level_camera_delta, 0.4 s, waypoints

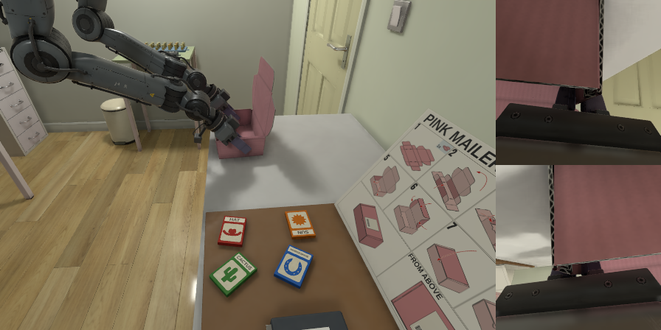R -6 460 740, 66 74 10, -18 2 98, 13. L -48 454 962, 65 74 14, -15 -5 99, 14. Base. Camera 495, 0 58 81, 100 0 0

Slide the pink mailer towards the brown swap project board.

R500503497499500500496 L500500499502500500495 B502483494
